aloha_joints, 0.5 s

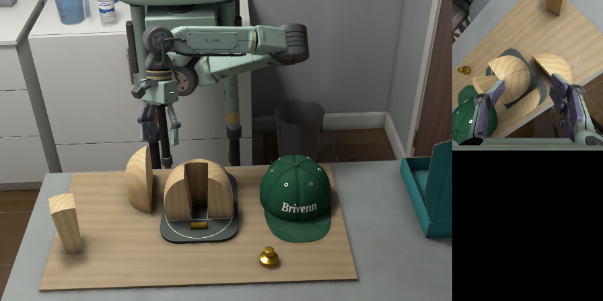R joints -70 111 51 135 68 92 -33, 565 -45 1003, 37 -4 -93, -61 -77 -21, 84. Torso joints 578. Base. Camera 1820 138 1898, -80 -1 -60, 1 100 -4
[-1.221, 1.942, 0.887, 2.348, 1.180, 1.600, -0.584, 0.70, 0.578, 0.000, 0.000, 0.000]

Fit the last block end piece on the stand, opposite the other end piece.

[-0.931, 1.987, 0.966, 2.301, 1.138, 1.687, -1.452, 0.70, 0.577, 0.000, 0.000, 0.000]
